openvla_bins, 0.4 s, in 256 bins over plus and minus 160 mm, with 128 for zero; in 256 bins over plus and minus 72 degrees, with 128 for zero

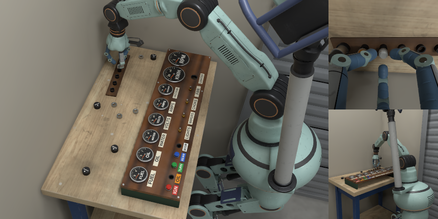R -188 -197 1521, -6 65 75, -63 56 -53, 25, tips 0 -20 147, 18 11 147, -18 10 147. Camera 1084, 5 -65 -75

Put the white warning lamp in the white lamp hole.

128 134 136 128 128 128 0 128 133 128 125 126 128 133 126 128
